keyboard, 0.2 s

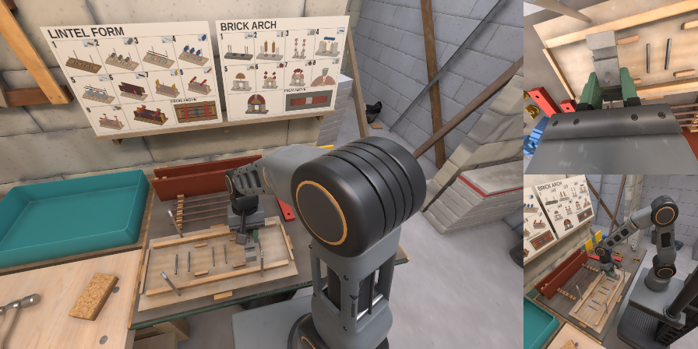R -40 558 321, 4 97 -25, -98 0 -17, 30. Base. Head -12 44. Camera 677, 0 69 72, 100 0 0

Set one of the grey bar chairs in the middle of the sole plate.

> a51 f4 s1 q2 x30
